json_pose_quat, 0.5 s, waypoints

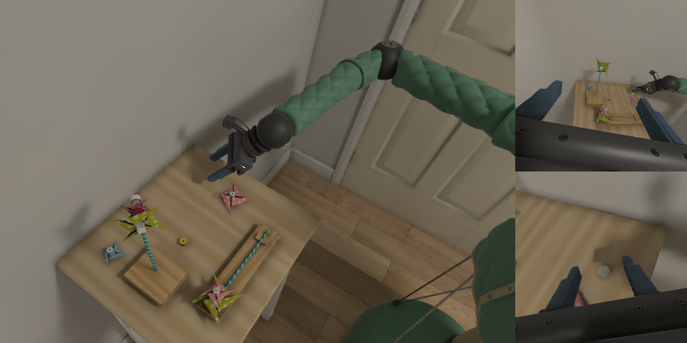R 870 -73 52, 66 24 -71, 34 -94 -1, 62. L 549 407 342, 88 -43 -19, -44 -90 -1, 110. Camera 623 473 782, 14 -61 -78, -94 -32 8
{"right": {"position": [0.870, -0.073, 0.052], "rotation": [0.069, -0.910, -0.158, -0.376], "gripper": 0.062}, "left": {"position": [0.549, 0.407, 0.342], "rotation": [0.138, 0.752, -0.178, 0.620], "gripper": 0.110}}

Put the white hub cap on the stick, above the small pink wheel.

{"right": {"position": [0.879, -0.069, 0.018], "rotation": [0.068, -0.911, -0.159, -0.375], "gripper": 0.034}, "left": {"rotation": [0.138, 0.751, -0.178, 0.620]}}
